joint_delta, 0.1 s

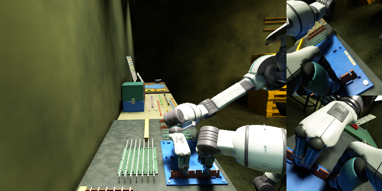R joints 81 -2 -60 66 73 -68 -37, 723 311 39, -3 8 -100, 1 100 8, 0, tips 21 50 152, 25 67 155, 8 56 78. L joints 73 64 -58 97 112 -71 -69, 625 312 40, -3 -8 -100, 2 100 -8, 0, tips 22 -49 152, 26 -67 155, 9 -56 78. Torso joints 479. Base. Camera 869 1078 558, 3 -98 -20, -100 -3 -4

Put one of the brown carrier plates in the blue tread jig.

R500501500502502497501500t500499500i499500500m500500500 L501498500499500498500500t500501500i499500500m500500500 B500500500
